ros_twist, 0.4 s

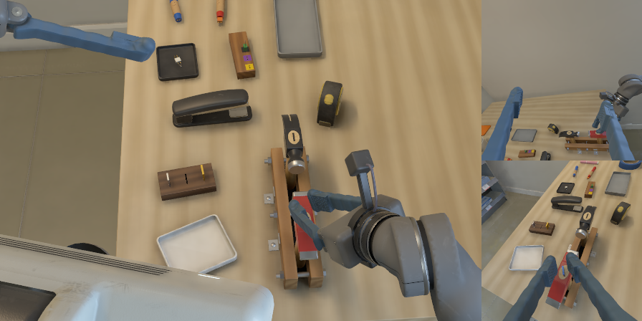R 451 -12 953, 40 65 -65, 85 -52 0, 16. L 390 175 1339, 65 -71 -28, -74 -51 -44, 124. Camera -23 -139 1762, 51 25 -82, 42 -91 -1

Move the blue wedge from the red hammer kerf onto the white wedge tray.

right_twist: {linear: {x: 0.001, y: 0.000, z: -0.036}, angular: {x: 0.00, y: 0.00, z: 0.00}}
right_gripper: {position: 0.016}
left_twist: {linear: {x: 0.000, y: 0.000, z: 0.000}, angular: {x: 0.00, y: 0.00, z: 0.00}}
left_gripper: {position: 0.124}
